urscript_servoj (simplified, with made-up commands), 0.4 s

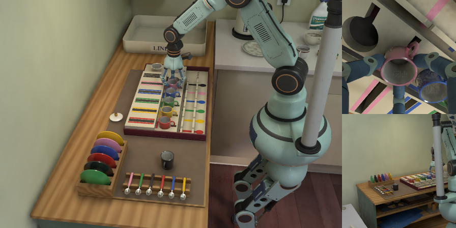R joints 20 27 104 4 42 -119, 463 -172 72, 3 0 -100, -10 99 -1, 44, tips 0 -30 146, 26 15 146, -26 15 146. Torso joints 304. Base. Camera 315 1126 940, 9 -77 -63, -99 -12 0
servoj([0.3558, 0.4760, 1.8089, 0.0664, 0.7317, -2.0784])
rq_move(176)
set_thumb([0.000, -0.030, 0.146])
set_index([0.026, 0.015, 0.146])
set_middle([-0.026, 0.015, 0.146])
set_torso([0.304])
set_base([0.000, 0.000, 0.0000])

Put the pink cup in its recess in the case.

servoj([0.3549, 0.4818, 1.8084, 0.0666, 0.7251, -2.0778])
rq_move(171)
set_thumb([0.000, -0.032, 0.146])
set_index([0.028, 0.016, 0.146])
set_middle([-0.028, 0.016, 0.146])
